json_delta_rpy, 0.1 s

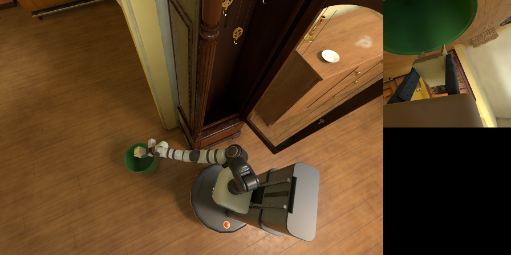R 669 -42 350, 68 44 -59, -43 89 16, 61. Camera 222 130 1630, 13 -38 -92, -94 -35 1

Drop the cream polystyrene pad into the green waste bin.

{"arm": {"grip": 1.00}}
